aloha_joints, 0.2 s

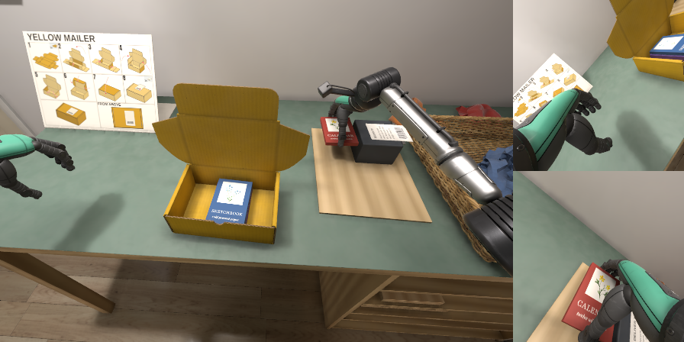R joints 61 29 -42 66 36 -66 26, 690 -238 897, 1 2 -100, 100 -5 1, 96, tips 15 -23 118, 22 113 120, 4 113 122, -13 112 119, -28 104 102. L joints -18 60 35 111 85 -64 -25, 440 424 960, 13 -6 -99, -89 44 -15, 60, tips 15 -9 124, 21 -84 125, 4 -84 125, -13 -85 121, -27 -87 109. Torso joints 266. Base. Head 0 41. Camera 128 0 1319, 68 0 -73, 0 -100 0
[-0.316, 1.049, 0.616, 1.939, 1.486, -1.125, -0.443, 0.62, 0.015, -0.009, 0.124, 0.021, -0.084, 0.125, 0.004, -0.084, 0.125, -0.013, -0.085, 0.121, -0.027, -0.087, 0.109, 1.060, 0.500, -0.734, 1.151, 0.621, -1.147, 0.447, 1.00, 0.015, -0.023, 0.118, 0.022, 0.113, 0.120, 0.004, 0.113, 0.122, -0.013, 0.112, 0.119, -0.028, 0.104, 0.102, 0.266, 0.000, 0.000, 0.000, 0.000, 0.721]

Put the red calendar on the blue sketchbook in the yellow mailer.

[-0.316, 1.049, 0.616, 1.939, 1.485, -1.125, -0.442, 0.62, 0.015, -0.009, 0.124, 0.021, -0.084, 0.125, 0.004, -0.085, 0.125, -0.013, -0.085, 0.121, -0.028, -0.087, 0.109, 1.084, 0.538, -0.707, 1.245, 0.664, -1.236, 0.421, 1.00, 0.013, -0.013, 0.120, 0.021, 0.102, 0.124, 0.005, 0.108, 0.123, -0.012, 0.106, 0.121, -0.028, 0.104, 0.102, 0.266, 0.000, 0.000, 0.000, 0.000, 0.721]
